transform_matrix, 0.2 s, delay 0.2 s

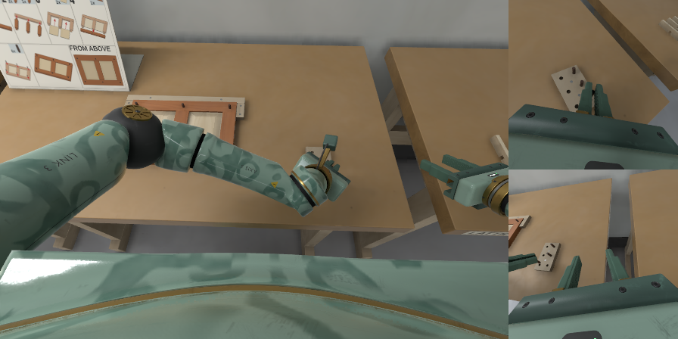R 367 -399 1006, 79 22 -58, 26 -97 -1, 46. L 390 -189 938, 59 -52 -62, -66 -75 0, 7. Base. Camera 97 1 1469, 47 1 -88, 2 -100 0
right matrix: 0.563 0.259 0.785 0.367 0.144 -0.966 0.216 -0.399 0.814 -0.008 -0.581 1.006; gripper: 0.046
left matrix: 0.465 -0.662 0.588 0.390 -0.411 -0.750 -0.519 -0.189 0.784 0.000 -0.620 0.938; gripper: 0.007
base: 0.000 0.000 0.000

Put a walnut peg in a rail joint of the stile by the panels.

right matrix: 0.563 0.259 0.785 0.367 0.144 -0.966 0.215 -0.398 0.814 -0.008 -0.581 1.006
left matrix: 0.524 -0.537 0.661 0.393 -0.334 -0.843 -0.421 -0.101 0.784 0.000 -0.621 0.946; gripper: 0.000
